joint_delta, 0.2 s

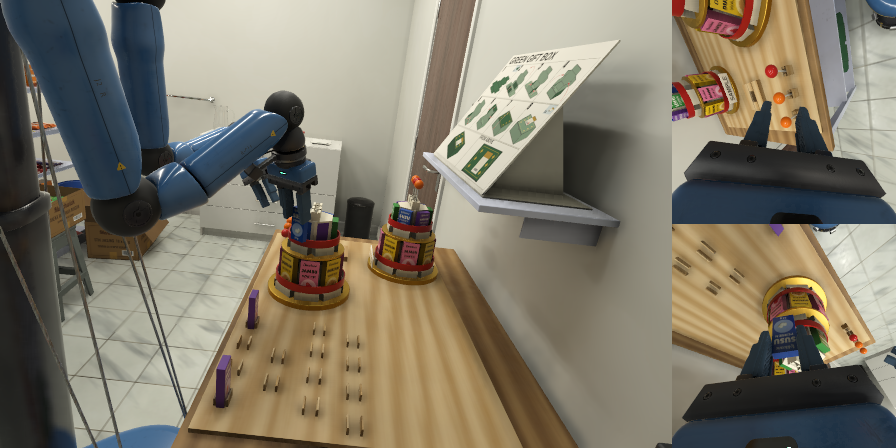R joints -33 7 117 3 -109 -10, 430 25 240, 20 19 -96, -70 71 -1, 35. L joints 53 -3 106 36 -101 2, 384 407 152, 46 -35 -81, -59 56 -58, 36. Torso joints 838. Base. Camera 339 -821 523, 20 92 -33, 98 -17 11

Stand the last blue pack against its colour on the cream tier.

R475542446508512493498 L500499501500500500500 B500500500
